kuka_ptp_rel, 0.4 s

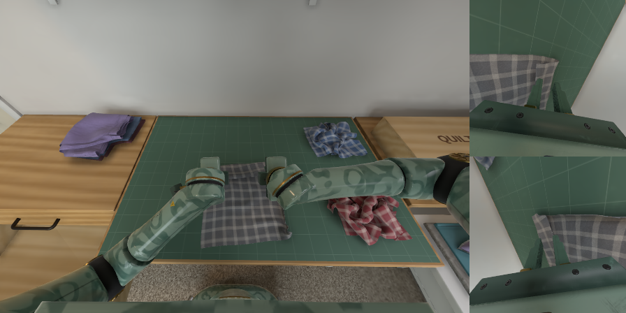R joints 74 35 -98 125 52 -104 37, 466 -107 851, 65 2 -76, -76 -4 -65, 21. L joints 25 10 -48 120 29 -121 0, 462 64 853, 65 2 -76, 76 4 65, 21. Torso joints 295. Base. Head 0 52. Camera 159 0 1323, 62 0 -78, 0 -100 0

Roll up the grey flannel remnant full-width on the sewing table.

R: PTP_REL {A1 5.71, A2 -0.89, A3 4.72, A4 -6.03, A5 20.94, A6 3.48, A7 -9.44}
R: GRIP(30.2)
L: PTP_REL {A1 0.73, A2 -12.91, A3 14.26, A4 -4.91, A5 15.70, A6 -19.62, A7 -2.84}
L: GRIP(30.4)
